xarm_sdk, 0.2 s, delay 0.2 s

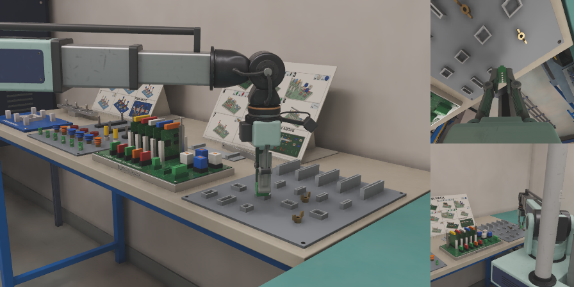R 563 -468 68, 0 -1 -100, -60 -80 1, 14. Base. Camera -149 -1077 390, 67 70 -25, 73 -69 0
arm.set_servo_cartesian([562.8, -468.2, 68.5, 179.6, -0.5, -36.8])
arm.set_gripper_position(122)
base.move(0.0, 0.0, 0.0)

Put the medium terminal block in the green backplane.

arm.set_servo_cartesian([563.2, -355.8, 77.2, 180.2, -0.8, -23.8])
arm.set_gripper_position(0)
base.move(-0.2, 0.0, 0.0)
